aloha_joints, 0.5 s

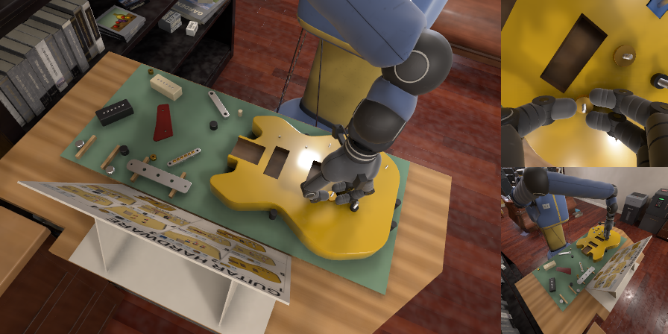R joints 114 -4 -108 82 -73 25 41, 746 243 60, 1 0 -100, -71 70 -1, 12, tips 0 -21 159, 15 15 161, -15 13 160. Torso joints 549. Base. Camera 1154 244 716, -47 -24 -85, -56 82 8
[1.981, -0.075, -1.888, 1.437, -1.276, 0.435, 0.723, 0.08, 0.000, -0.021, 0.159, 0.015, 0.015, 0.161, -0.015, 0.013, 0.160, 0.549, 0.000, 0.000, 0.000]

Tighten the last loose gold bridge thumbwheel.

[2.018, -0.090, -1.944, 1.442, -1.219, 0.485, 0.548, 0.08, 0.000, -0.022, 0.159, 0.015, 0.016, 0.161, -0.015, 0.014, 0.160, 0.550, 0.000, 0.000, 0.000]
